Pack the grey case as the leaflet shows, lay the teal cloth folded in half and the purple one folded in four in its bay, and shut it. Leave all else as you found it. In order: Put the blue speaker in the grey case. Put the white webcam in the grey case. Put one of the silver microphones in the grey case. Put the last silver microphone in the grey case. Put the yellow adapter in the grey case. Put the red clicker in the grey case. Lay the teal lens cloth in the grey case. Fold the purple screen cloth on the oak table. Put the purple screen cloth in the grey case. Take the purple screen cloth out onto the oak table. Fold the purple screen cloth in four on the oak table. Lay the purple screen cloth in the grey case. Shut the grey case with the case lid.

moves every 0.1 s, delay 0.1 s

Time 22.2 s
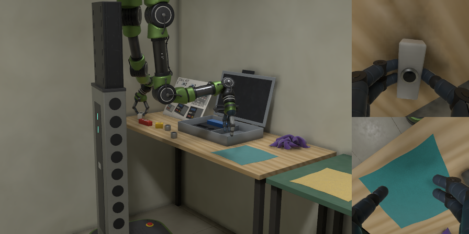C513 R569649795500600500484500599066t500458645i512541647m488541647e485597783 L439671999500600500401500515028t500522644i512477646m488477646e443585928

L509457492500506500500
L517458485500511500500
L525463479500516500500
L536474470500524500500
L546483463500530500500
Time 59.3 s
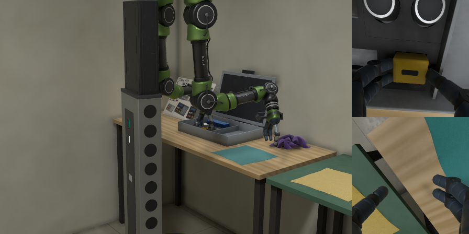C513 R615649752500600500483500599066t500458645i512541647m488541647e531597739 L546670892500600500561500421043t500530644i512469646m488469646e482597840

L500506499
L500506499
L499506499
L499505500
L499503500
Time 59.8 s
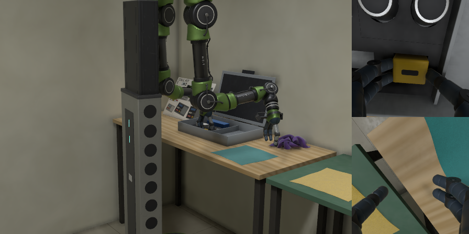C513 R615649752500600500483500599066t500458645i512541647m488541647e531597739 L546672892500600500561500421043t500530644i512469646m488469646e482597840

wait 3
L499502500t500484496i500514497m500514497
L499501500t500497500i500503500m500503500
L499500500t500501500i500499500m500499500
L499497500t500502500i500497500m500497500
L498487500t500503500i500496500m500496500
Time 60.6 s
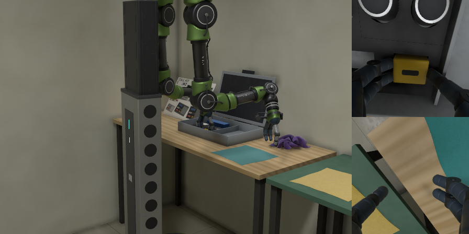C513 R615649752500600500483500599066t500458645i512541647m488541647e531597739 L546672892500600500561500421047t500532645i512468647m488468646e482597840

L497476500t500507500i500494500m500494500
L493465503500498500500t500510500i500493500m500492500
L488460507500495500500t500508500m500494500
L479461514500490500500
L470467521500486500500
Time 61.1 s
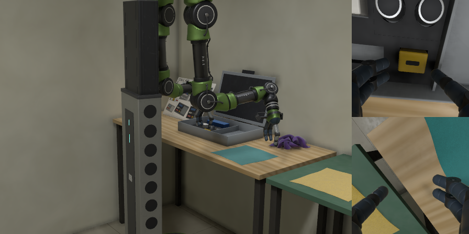C513 R615649752500600500483500599066t500458645i512541647m488541647e531597739 L543661894500600500564500423064t500541645i512460646m488460646e480597838

L458478530500480500500
L449488538500476500500
L442495543500473500500t500500501
L438498545500471501500
L437499546500470501500
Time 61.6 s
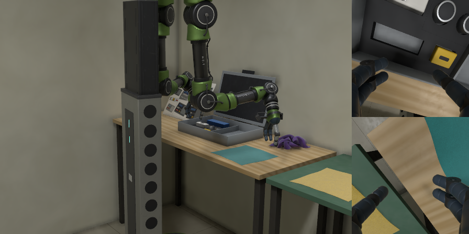C513 R615649752500600500483500599066t500458645i512541647m488541647e531597739 L525654908501600500584499446066t500542645i512459646m488459646e480597837

L436500546500470501500
L436500546500470501500
L436501546500470501500
L436500547501470501500
L436500546501470501500
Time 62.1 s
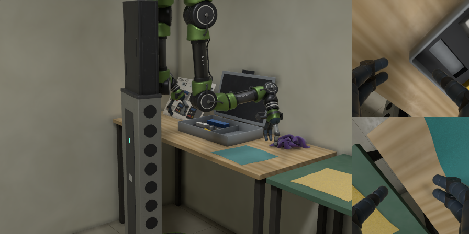C513 R615649752500600500483500599066t500458645i512541647m488541647e531597739 L499654927501600499599498486066t500542646i512459646m488459646e480597845

L436500547501470501500
L436500547500470501500
L436500547500470501500
L436500546500470501500
L436500546501470501500
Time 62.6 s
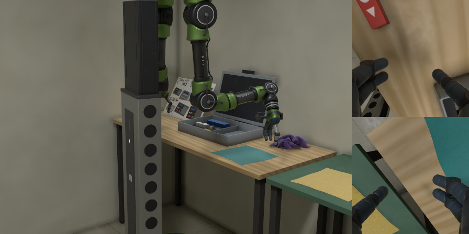C513 R615649752500600500483500599066t500458645i512541647m488541647e531597739 L473654946502600499596499528066t500542646i512459646m488459646e474594859

L439502544501472501500
L449507537501476501500
L461513528500482501500
L474519518500487501500
L483522511501492501500
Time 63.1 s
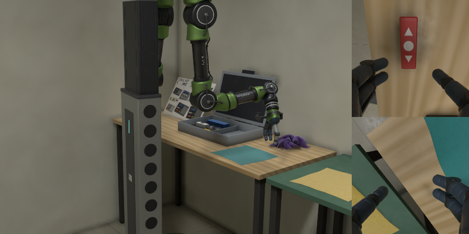C513 R615649752500600500483500599066t500458645i512541647m488541647e531597739 L452657962501600499581499559066t500542646i512459646m488459646e466589873

L491524506
L495524502501498501500
L498517501
hold
hold
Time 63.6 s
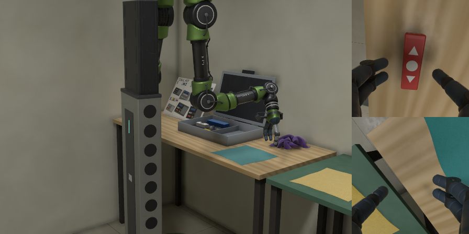C513 R615649752500600500483500599066t500458645i512541647m488541647e531597739 L448667964501600499577500564066t500542646i512459646m488459646e465588876

hold
L500499498
hold
L501503499t500492500i500508500m500508500
L503510500500501500500t500488500i500512500m500512500
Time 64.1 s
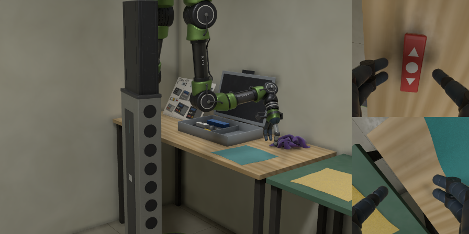C513 R615649752500600500483500599066t500458645i512541647m488541647e531597739 L448667964500600500577500564065t500542646i512459646m488459646e465588876

L504516500t500488500i500512500m500512500
L503520500t500488500i500512500m500512500
L501517499
Lt500492498i500506499m500505499
L500504498501500500500t500499500i500503500m500501500
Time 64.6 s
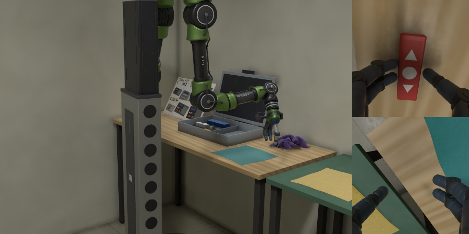C513 R615649752500600500483500599066t500458645i512541647m488541647e531597739 L450674965500600499578500563034t500526646i512475647m488475647e464586879

Lt500490497i500507498m500507498
Lt500480493i500515496m500515496
Lt500472488i500521493m500521493
L500494499i500521493m500521493
L500483498
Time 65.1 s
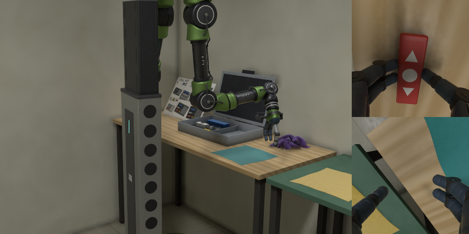C513 R615649752500600500483500599066t500458645i512541647m488541647e531597739 L450674965500600500578500563030t500523645i512476646m488476646e464586878

L502470497i500522492
L506460494
L513457490
L522460485
L533468478
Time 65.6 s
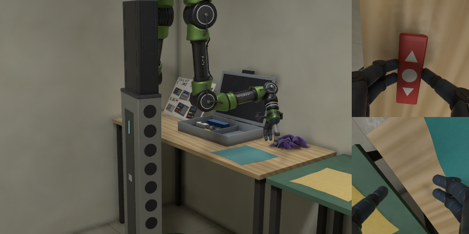C513 R615649752500600500483500599066t500458645i512541647m488541647e531597739 L452662963500600500578500563030t500523644i512476646m488476646e468590870

L545478471500501500500
L554487465
L560493461
L563497459
L564499458
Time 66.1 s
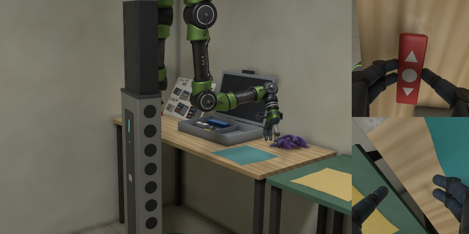C513 R615649752500600500483500599066t500458645i512541647m488541647e531597739 L473654951499600501578500562030t500523644i512476646m488476646e477596853

L565499458499501499500
L565499457
L565499458
L565499458
L564500458
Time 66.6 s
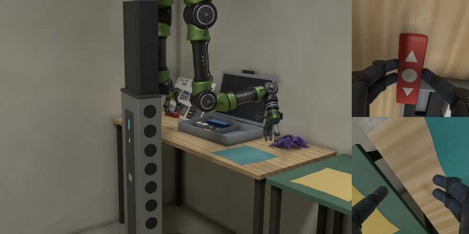C513 R615649752500600500483500599066t500458645i512541647m488541647e531597739 L500654934499600500579501562030t500523644i512476646m488476646e480597835

L564500458501501499500
L557504463
L546509470
L532516478
L521521486
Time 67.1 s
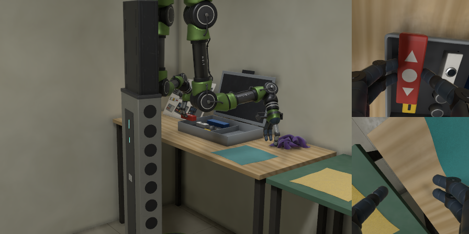C513 R615649752500600500483500599066t500458645i512541647m488541647e531597739 L524656919499600501579500561030t500523644i512476646m488476646e476597828

L512524492
L506525496
L502521498
L501513499500500500500
L500505499
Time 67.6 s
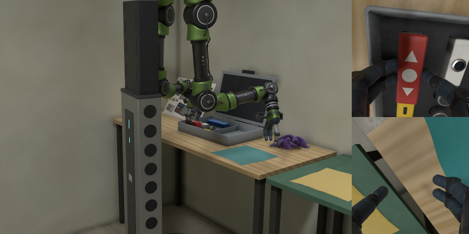C513 R615649752500600500483500599066t500458645i512541647m488541647e531597739 L528666916500600500579500561030t500523644i512476646m488476646e476597829

hold
hold
L499500499t500475490m500522492
L499502498
L500504498
L500505497
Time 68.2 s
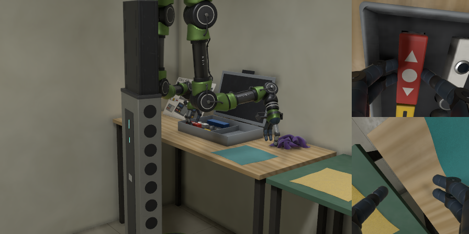C513 R615649752500600500483500599066t500458645i512541647m488541647e531597739 L528667916500600500579500561030t500523644i512476646m488476646e476597829

L500506498
L500506499
L499506500
L499506500
L499507499
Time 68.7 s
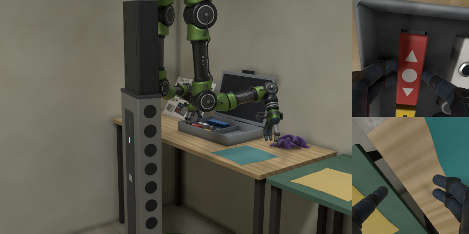C513 R615649752500600500483500599066t500458645i512541647m488541647e531597739 L528670915500600500579500561029t500523644i512476646m488476646e476597829

L499507499
L500507498
L500508498500499500500
L500508498
L500508497
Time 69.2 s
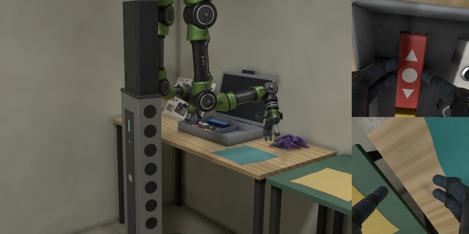C513 R615649752500600500483500599066t500458645i512541647m488541647e531597739 L528672916500600500579500561029t500523644i512476646m488476645e476597830

L500499499500500500500
L500499498
hold
hold
hold
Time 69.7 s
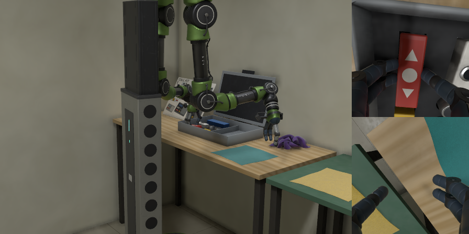C513 R615649752500600500483500599066t500458645i512541647m488541647e531597739 L529671916500600500579500561029t500523644i512476646m488476645e476597830

hold
L499496496
L499492496
L499490497
L498490499
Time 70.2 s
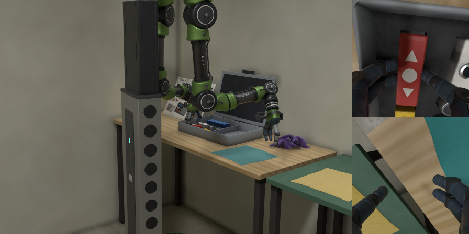C513 R615649752500600500483500599066t500458645i512541647m488541647e531597739 L529669915500600500579500561030t500523644i512476646m488476646e476597829

hold
hold
hold
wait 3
Lt500476490i500523491
L499499500
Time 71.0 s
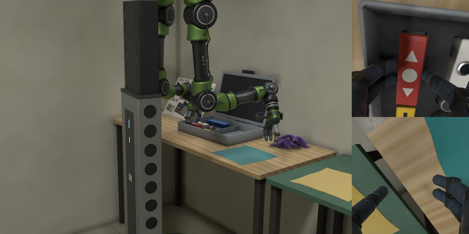C513 R615649752500600500483500599066t500458645i512541647m488541647e531597739 L528668916500600500579500561030t500523644i512476646m488476646e476597829

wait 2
L499500500
L499501500
L499503500
L499504500
L499505500
